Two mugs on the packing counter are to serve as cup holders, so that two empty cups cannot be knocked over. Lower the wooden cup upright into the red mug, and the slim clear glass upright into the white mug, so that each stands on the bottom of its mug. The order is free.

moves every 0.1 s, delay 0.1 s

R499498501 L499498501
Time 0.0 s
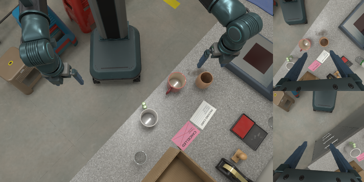C573 R438674310500600500600500504080e433611335 L573674328500600500600500504080e561611350

R505498496498499500500 L500498502498498500500
R513498489496497500500 L500498504496496500500
R524498480492496499500 L501498508493493499500
R532497472490494499500 L502497510490491499500
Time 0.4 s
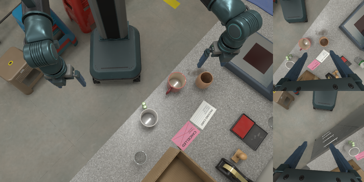C573 R441674307500600496600500506080e435611334 L573674328500600496600500508080e561611352

R537496467488493499500 L503496511489490498500
R539494465487493498500 L503495511489490498500
R539493465487493498500 L503494511488489497500
R539492466488492497500 L503492511488489497500
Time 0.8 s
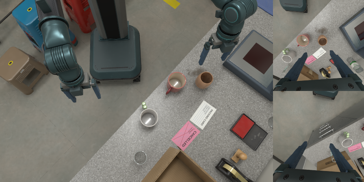C573 R457672293503598479599500516080e446611330 L575673332504598481597500522080e559611364

R540490466487492497500 L504491511488489496500
R539489466487493497500 L505490511489489496500
R540488466488493497500 L504489512489488495500
R540487466488492496500 L504488512489488495500
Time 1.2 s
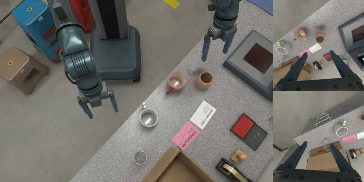C573 R474669278510592463596500526080e458611326 L577670337513593467593500538080e555611377

R540486467488492495500 L504487512489489495500
R539485467488493495500 L504486512489489494500
R536485470489494496500 L504486512490490494500
R532485474490494496500 L503487511492491494500
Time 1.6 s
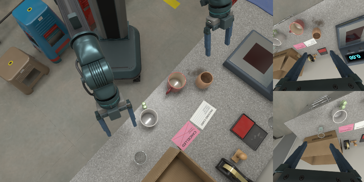C573 R491664264519585450593500536080e468611319 L579665341527586456585500552080e548611388

R526487479492495496500 L503488509494493495500
R518490485494496497500 L502491507495495496500
R510493492 L501494504497497498500
L500496503
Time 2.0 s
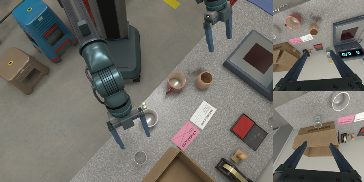C573 R501660255526578443591500542080e474611314 L581661344536580452580500560080e543611394

hold
hold
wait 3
L498498502
hold
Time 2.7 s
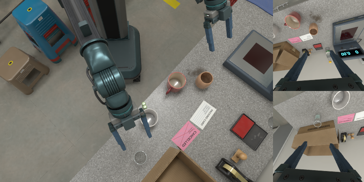C573 R502660255527578443590500543080e475611313 L581661344537580452580500561080e543611395

L498498502
hold
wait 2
R499500501 L499500501
R499505501e500507500 L499505501e499507499
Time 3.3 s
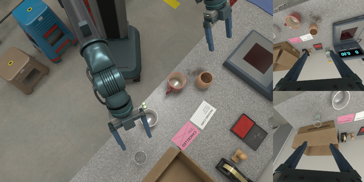C573 R502660255527578443590500543080e475611313 L580661344537580452580500561080e542611395

R499512501e500514500 L499512501e499514500
R499518502e500519501 L499518502e499519500
R499522502e501522499 L499523502e500522499
R499527502e501523497 L499527501e502523497
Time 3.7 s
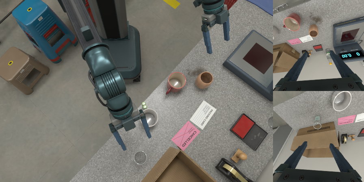C573 R502666255527578443590500543080e475616313 L580667344536580452580500561080e542616395

R499528501e502523496 L499528501e502523496
R499525501e501523498 L499526501e500523498
R499525501e500523499 L499525502e500523499
R499524501e500523500 L499525502e500523500
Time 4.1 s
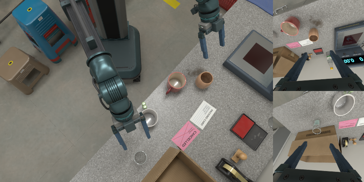C573 R502677255526579444590500543080e475626313 L580678344536581453580500561080e543626394

R500524501e500523499 L499524501e500523499
R499525501e500523499 L499525501e500523499
R499524501e500523500 L499525501e500523499
R499525501e500523499 L499526501e500523499
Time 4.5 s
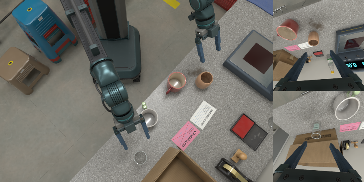C573 R502687255526579445590500543080e475636313 L580688344536581453580500561080e543636394

R499525502e500523499 L499526501e500523499
R499525502e500523500 L499525501e500523499
R499525501e500523500 L499525501e500523500
R499524501e500523500 L499524502e499523500
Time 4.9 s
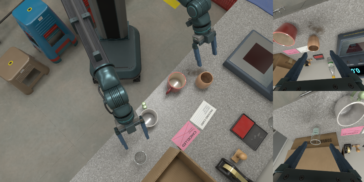C573 R502697255526579445590500543080e475646313 L580698344536581453580500561080e543646394

R499523501e500523500 L499524501e499523500
R499521501e499523502 L499521501e498523501
R499516501e499521503 L499516501e498521502
R499509501e499513502 L499510502e498513502
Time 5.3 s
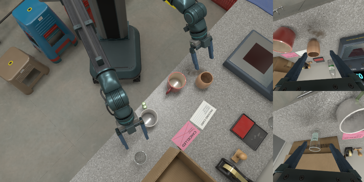C573 R502706255527578444590500543080e475656313 L580707344536580452580500561080e543656394

hold
hold
R500498500
R501499493
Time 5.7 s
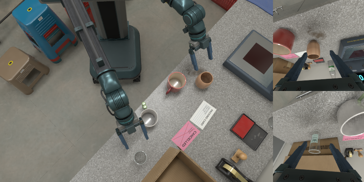C573 R502708255527578443590500543080e475659313 L580709345536580452580500561080e542659395

R503501484501500501500
R505502476502501501500
R506502473503501501500
R506502475
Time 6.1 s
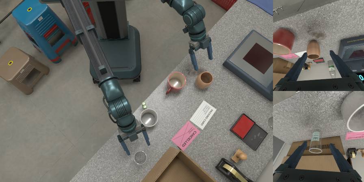C573 R504709247525579445591500542080e477659307 L580709344536580452580500561080e542659395

R504501479502500501500 L499498501
R503500484
R502499489
R501499495
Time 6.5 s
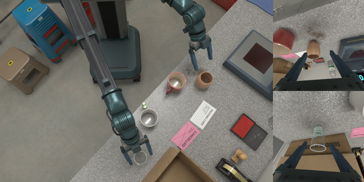C573 R506710239524581447591500542080e480659296 L580709344536580452580500560080e542659395

hold
hold
R499498502500500500493
hold
R499498501
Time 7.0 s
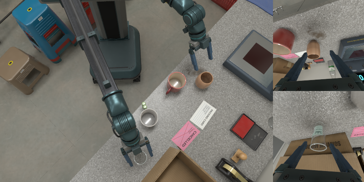C573 R506710238524581447591500542080e481659294 L580709344536580452580500561080e542659395

hold
R499498501500500500493
R499498501
R499498501500500500493
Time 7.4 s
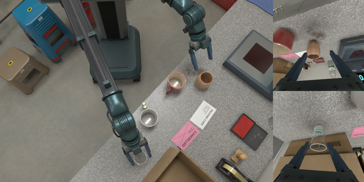C573 R506710238524581447591500542066e481659294 L580709344536580452580500561080e542659395

hold
R499498501500500500493
hold
R499498501500501500493
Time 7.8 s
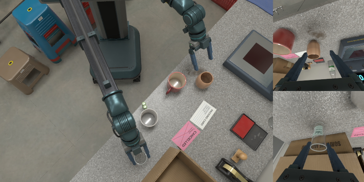C573 R506710238524581447591500542054e481659294 L580709344536580452580500561080e542659395

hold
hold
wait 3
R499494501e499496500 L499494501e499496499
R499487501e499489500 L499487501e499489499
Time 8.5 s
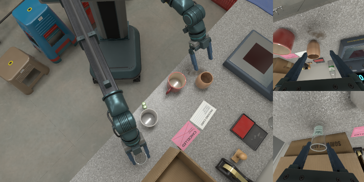C573 R506710238524581447591500541053e481659294 L580709344536580452580500561080e542659395

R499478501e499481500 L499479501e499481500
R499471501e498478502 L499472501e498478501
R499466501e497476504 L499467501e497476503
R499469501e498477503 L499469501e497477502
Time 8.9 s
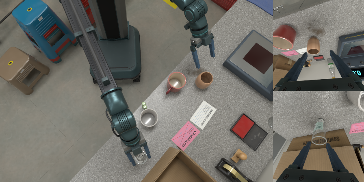C573 R506702238524581446591500541055e481652294 L580701344537579451580500561080e542652395

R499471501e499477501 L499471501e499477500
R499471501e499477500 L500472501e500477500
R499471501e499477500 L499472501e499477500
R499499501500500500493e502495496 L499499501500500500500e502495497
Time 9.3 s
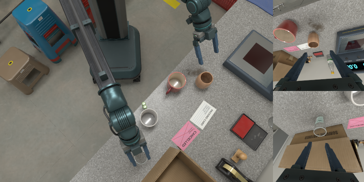C573 R506692238524580446591500541047e481642295 L580691344537579451580500561080e542642396

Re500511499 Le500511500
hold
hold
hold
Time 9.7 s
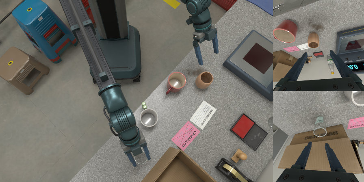C573 R506694238524580446591500541045e481643295 L580692344537579451580500560080e542643395

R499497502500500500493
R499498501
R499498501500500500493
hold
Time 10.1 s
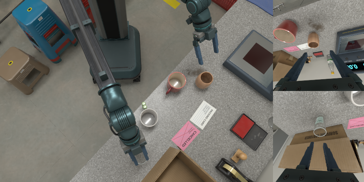C573 R506693238524580446591500541027e481643295 L580692344537579451580500561080e542643396

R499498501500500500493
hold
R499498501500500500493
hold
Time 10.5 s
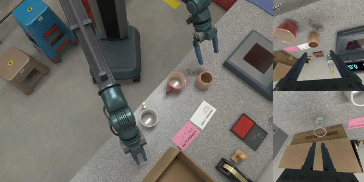C573 R506693238524581446591500541013e481643295 L580692344537579451580500561080e542643396

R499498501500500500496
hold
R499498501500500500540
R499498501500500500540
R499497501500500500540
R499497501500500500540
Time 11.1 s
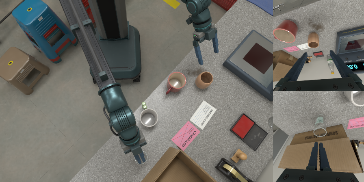C573 R506693238524581446591500541005e481643295 L580692344537579451580500561080e542643396

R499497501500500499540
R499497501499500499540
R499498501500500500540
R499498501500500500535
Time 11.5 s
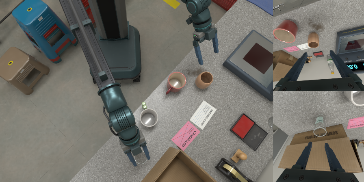C573 R506693238525580446591500541045e481643295 L580692344537579451580500561080e542643396

hold
R499498501
hold
R501499501
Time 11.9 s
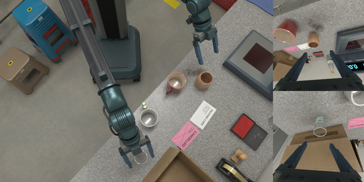C573 R506693238524580446591500541080e481643295 L580692344537579451580500561080e542643396

R501499502501499500500
hold
R499498501500500500500
hold
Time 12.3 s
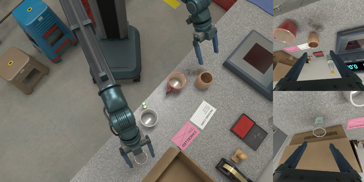C573 R507694238525581447591500542080e481643295 L580692344537579451580500561080e542643396

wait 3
R499500501 L499500501
R499507501e500509500 L499507501e500509500
R499515501e500517500 L499516501e500517500
R499523501e501522498 L499523501e501522498
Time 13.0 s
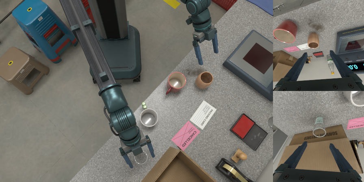C573 R507695238525581447591500542080e481644295 L580693344537579451580500561080e542644396

R499526501e502523497 L499526501e502523497
R499527501e502523496 L499527501e502523497
R499525501e501523498 L499525501e501523498
R499520501e499523502 L499520501e499523502
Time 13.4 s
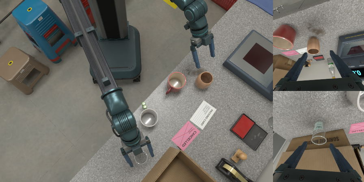C573 R507705238524582448591500542080e481653294 L580704344537580452580500561080e542653395

R499511501e499516503 L499511501e498516502
hold
hold
hold
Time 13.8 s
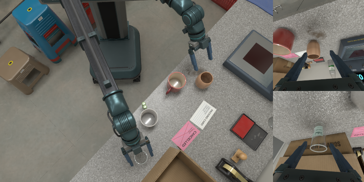C573 R507711238525581446591500542080e481660295 L580710344537579451580500561080e542660396

hold
R499498501500500500460
R499498501500500500460
R499498501500500500460
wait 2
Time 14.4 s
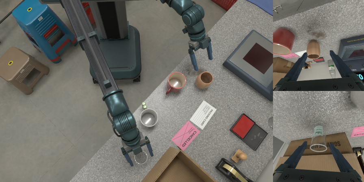C573 R507711238524581447591500542079e481660295 L580709344537579451580500561080e542660396

R499498501500500500460
R499498501500500500490
R499498501500500500490
R499498501500500500490
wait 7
R499495501 L499496501
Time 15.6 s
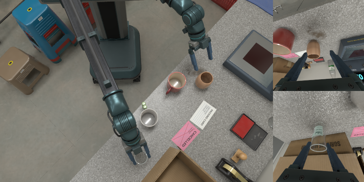C573 R507711238524581447591500542053e481660295 L580709344537579451580500561080e542660396

R499489501e500491500 L499489501e500491500
R499481501e500483500 L499481501e500483500
R499473501e499479502 L499474502e499479501
R499468501e498477504 L499469502e498477503
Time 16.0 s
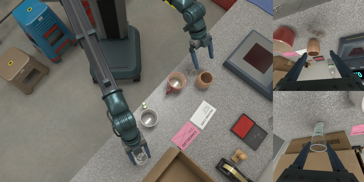C573 R507706238524581447591500542053e481656295 L580705344537579451580500561080e542656396

R499467502e498476504 L499468501e498476503
R499469502e499477502 L499470501e499477501
R499470501e499477501 L499471501e499477500
R499471501e500477500 L499472501e500477500
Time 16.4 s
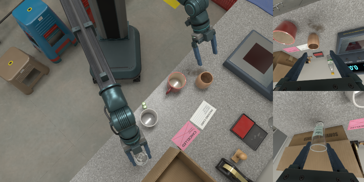C573 R507695238525580445591500542053e481646296 L580694344538577450580500561080e541646396

R499471501e500477500 L499472501e500477500
R499475501e501477498 L499475501e501477498
R499481501e501480496 L499481501e502480497
R499490501
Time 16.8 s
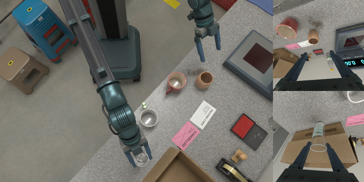C573 R507686238525581446591500542053e481636295 L580684344538578450580500561080e541636396

hold
hold
hold
R499497503
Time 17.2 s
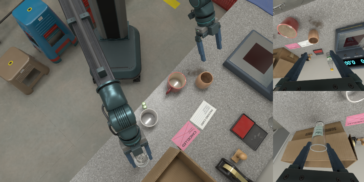C573 R507685238524581447591500542053e481634295 L580684344537579451580500561080e542634396

R501497510500499500500
R504497519500498500500
R506497531500497500500
R508497539500497500500
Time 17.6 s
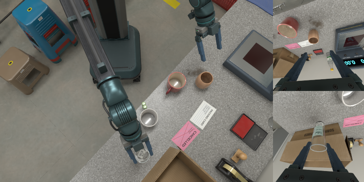C573 R508685243525581447590500543053e481634298 L580684344537579451580500561080e542634396

R509498545500497500500
R510498547500496500500
R510498548500495500500
R510498548500496500500
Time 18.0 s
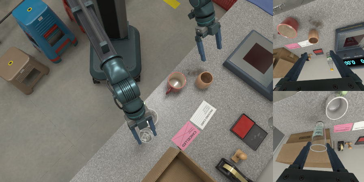C573 R512685261528581448588500548053e483634314 L580683344537579451580500561080e542634396

R508498542500497500500
R507498536501497500500
R505498527501497500500
R503498518 L499498501
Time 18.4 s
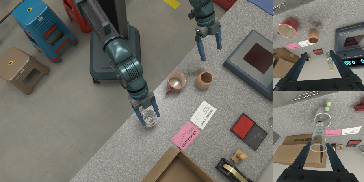C573 R516685278531581450585500552053e484634330 L580683344537579451580500561080e542634396

R501498509
hold
hold
hold
R499499501 L499500501
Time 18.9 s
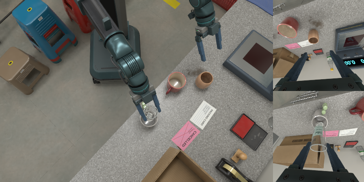C573 R517685281531581450585500553053e484634333 L580683344537579451580500561080e542634396

R499505501e499508501 L499506501e500508500
R499513502e499516501 L499514501e500516500
R499521502e500521499 L499522501e501521499
R499527501e501523497 L499527501e502523497
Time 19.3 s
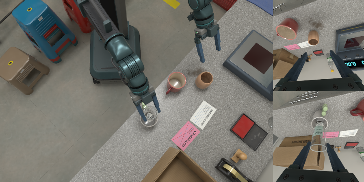C573 R517689281531581450585500553053e484637333 L580688344537579451580500561080e542637395

R499528501e501523496 L499528501e502523497
R498526501e500523498 L499526501e501523499
R498524502e499523501 L499524502e500523500
R499524501e499523500 L499524502e500523500
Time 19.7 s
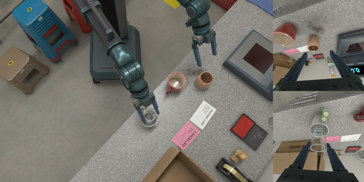C573 R516700281530582452585500553053e485647332 L580698344536580452580500561080e543647395

R499524501e500523500 L499524501e500523500
R499520501e498523502 L499521501e499523501
R499513502e497518504 L499513501e498518503
R499504502499500499500e498508502 Le498508502
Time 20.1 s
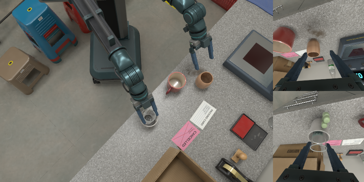C573 R516709281531581450585500553053e484657333 L580708344537579451580500561080e542657395

L499499501
hold
hold
R499499501500500500527
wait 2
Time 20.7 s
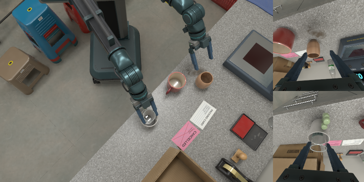C573 R516709281531581450585500553053e484659334 L580708344537579451580500561080e542659395

hold
hold
R500499500
R499498501
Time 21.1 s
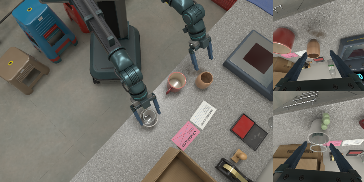C573 R516710281531581450585500553080e484659334 L580708344537579451580500561080e542659395

R496498507 L499498494
R491497515499500499500 L498498485500502500500
R484496525498500499500 L499500478501503501500
R479495533498500498500 L501503475502503502500
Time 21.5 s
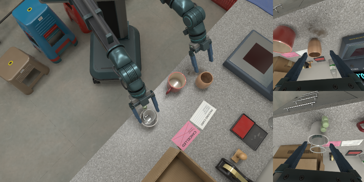C573 R514709284532580449585500553080e482659336 L580708340536579450581500559080e542659393

R476495537497500498500 L504506476504502503500
R476495537 L506509481507501504500
R480495532498500499500 L506509487508500505500
R486496524 L505507491507500505500
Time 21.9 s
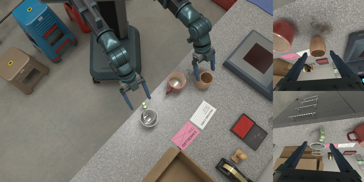C573 R505708299533578447585500553080e472659352 L582712331531584456582500557080e548659381

R492497514499500499500 L504505494505500504500
R496498505 L503503496503500503500
L501501498
L499500500501500500500
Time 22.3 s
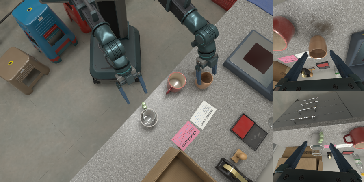C573 R502707304534577446585500553080e468659359 L584714328527588461582500557080e553659374

L499499501
L499498501500500500460
L499498501500500500460
L499498501500500500460
hold
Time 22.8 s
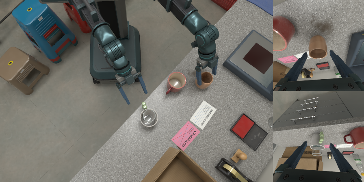C573 R502707303534577446585500553080e468659359 L584715328527589462582500557080e553659373

hold
L499498501500500500460
L499498501500500500490
L499498501500500500490
L499498501500500500490
hold
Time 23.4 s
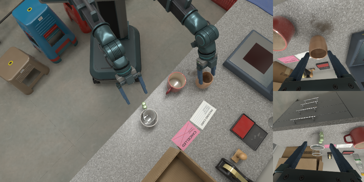C573 R502707303534577446585500553080e468659359 L584715328527589462582500557065e553659373

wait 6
R499498502
hold
hold
hold
R499498501 L499497501
R499493501e500494500 L499492501e500494501
R499485501e500486500 L499484501e500486501
